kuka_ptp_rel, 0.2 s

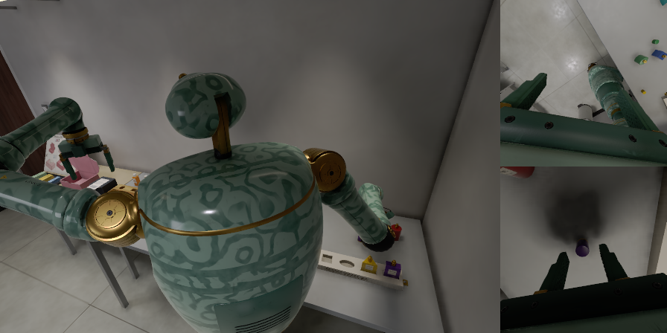R joints -15 32 35 82 69 -104 126, 210 -591 56, 2 1 -100, -80 61 0, 49. L joints 130 63 -112 95 151 -125 74, 429 390 504, 0 0 -100, 0 -100 0, 110. Torso joints 478. Base. Camera -462 75 899, 84 -23 -49, -30 -95 -8

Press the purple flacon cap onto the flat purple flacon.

R: PTP_REL {A1 -0.03, A2 -0.27, A3 -0.12, A4 -0.18, A5 -0.85, A6 0.97, A7 -0.53}
L: PTP_REL {A1 0.06, A2 0.08, A3 -0.01, A4 0.09, A5 0.02, A6 -0.03, A7 0.04}
